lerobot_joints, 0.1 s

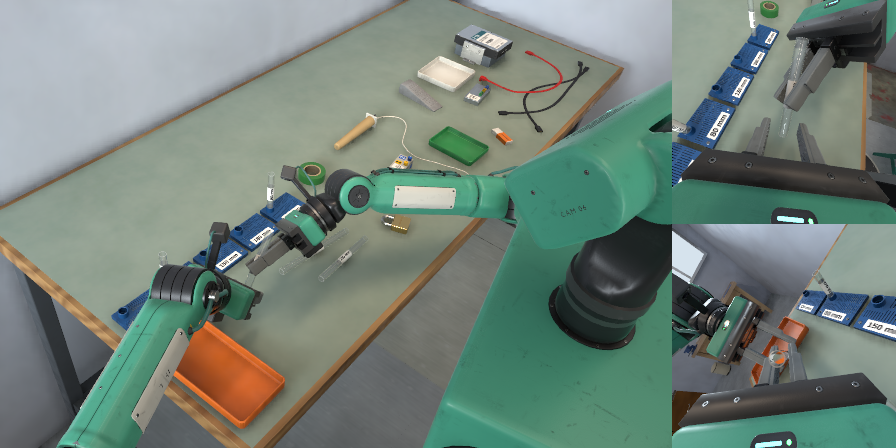R joints 18 54 -30 123 85 -40 10, 522 -160 111, 41 81 -41, 57 -58 -58, 13. L joints 68 22 -83 102 -98 49 -17, 521 -123 82, 0 -71 -70, -100 0 0, 40. Torso joints 650. Camera 143 459 900, 27 -68 -68, -89 -45 10
{"right_j1.pos": 17.7, "right_j2.pos": 54.5, "right_j3.pos": -29.7, "right_j4.pos": 122.7, "right_j5.pos": 84.7, "right_j6.pos": -40.2, "right_j7.pos": 9.9, "right_grip.pos": 12, "left_j1.pos": 68.0, "left_j2.pos": 22.3, "left_j3.pos": -82.8, "left_j4.pos": 101.7, "left_j5.pos": -98.3, "left_j6.pos": 48.6, "left_j7.pos": -16.8, "left_grip.pos": 36, "t1.pos": 649.5}

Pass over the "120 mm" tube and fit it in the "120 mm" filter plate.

{"right_j1.pos": 17.7, "right_j2.pos": 54.5, "right_j3.pos": -29.6, "right_j4.pos": 122.8, "right_j5.pos": 84.7, "right_j6.pos": -40.2, "right_j7.pos": 9.9, "right_grip.pos": 0, "left_j1.pos": 68.3, "left_j2.pos": 22.9, "left_j3.pos": -82.6, "left_j4.pos": 102.3, "left_j5.pos": -97.9, "left_j6.pos": 48.9, "left_j7.pos": -16.8, "left_grip.pos": 36, "t1.pos": 649.6}
